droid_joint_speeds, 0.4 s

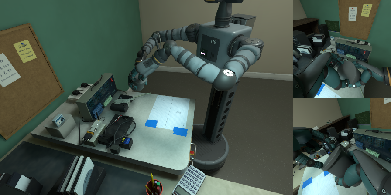R joints 65 64 -77 105 -81 20 -135, 499 -102 973, 0 84 -54, 100 0 0, 49, tips 16 14 123, 20 80 124, 4 76 125, -13 78 122, -28 84 109. L joints 84 23 -71 101 57 -70 88, 499 -80 1049, -1 -54 -84, -100 1 1, 55, tips 15 -14 124, 24 -83 125, 7 -85 126, -10 -40 66, -21 -39 60. Torso joints 714. Camera 774 586 1455, -32 -72 -61, -88 46 -8

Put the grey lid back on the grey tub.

[0.00, 0.00, 0.00, 0.00, 0.00, 0.00, 0.00, 0.65, -0.005, -0.001, 0.000, 0.000, 0.000, 0.000, 0.000, 0.000, 0.000, 0.000, 0.000, 0.000, 0.000, 0.000, 0.000, 0.00, 0.00, 0.00, 0.00, 0.01, 0.00, 0.00, 0.40, 0.001, 0.011, 0.000, 0.000, 0.000, 0.000, -0.003, 0.001, -0.002, 0.000, 0.000, 0.000, 0.000, 0.000, 0.000, 0.000]
